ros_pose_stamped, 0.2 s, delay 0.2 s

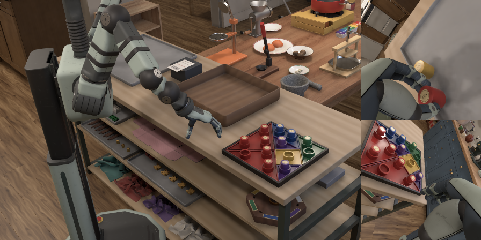R 434 -357 203, 0 0 -100, 100 0 0, 81, tips 13 -10 103, 18 89 104, 3 90 105, -11 90 102. L 47 686 44, 0 -1 -100, 55 -84 1, 24, tips 12 -19 104, 20 -55 105, 5 -56 105, -8 -34 53. Base. Camera 290 -1586 1039, 5 85 -53, 99 -11 -9
right_pose: {position: {x: 0.4336, y: -0.3575, z: 0.2031}, orientation: {x: -0.707, y: -0.707, z: 0.001, w: 0.002}}
right_gripper: {position: 0.0806}
right_thumb: {thumb_x: 0.0126, thumb_y: -0.0104, thumb_z: 0.1033}
right_index: {index_x: 0.0177, index_y: 0.0890, index_z: 0.1043}
right_middle: {middle_x: 0.0033, middle_y: 0.0896, middle_z: 0.1053}
right_ring: {ring_x: -0.0105, ring_y: 0.0899, ring_z: 0.1022}
left_pose: {position: {x: 0.0470, y: 0.6857, z: 0.0437}, orientation: {x: 0.959, y: 0.285, z: -0.002, w: 0.006}}
left_gripper: {position: 0.0237}
left_thumb: {thumb_x: 0.0125, thumb_y: -0.0190, thumb_z: 0.1045}
left_index: {index_x: 0.0198, index_y: -0.0547, index_z: 0.1053}
left_middle: {middle_x: 0.0048, middle_y: -0.0557, middle_z: 0.1049}
left_ring: {ring_x: -0.0082, ring_y: -0.0339, ring_z: 0.0535}
base: {forward: 0.0000, left: 0.0000, turn_left: 0.000}

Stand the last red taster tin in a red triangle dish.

right_pose: {position: {x: 0.4335, y: -0.3579, z: 0.2031}, orientation: {x: -0.707, y: -0.707, z: 0.000, w: 0.002}}
right_thumb: {thumb_x: 0.0125, thumb_y: -0.0103, thumb_z: 0.1033}
right_ring: {ring_x: -0.0106, ring_y: 0.0899, ring_z: 0.1022}
left_pose: {position: {x: 0.0783, y: 0.6768, z: 0.0856}, orientation: {x: 0.969, y: 0.247, z: -0.002, w: 0.006}}
left_gripper: {position: 0.0081}
left_thumb: {thumb_x: 0.0136, thumb_y: -0.0338, thumb_z: 0.1006}
left_index: {index_x: 0.0189, index_y: -0.0474, index_z: 0.1036}
left_middle: {middle_x: 0.0048, middle_y: -0.0493, middle_z: 0.1030}
left_ring: {ring_x: -0.0082, ring_y: -0.0338, ring_z: 0.0507}
base: {forward: 0.0001, left: -0.0002, turn_left: 0.000}
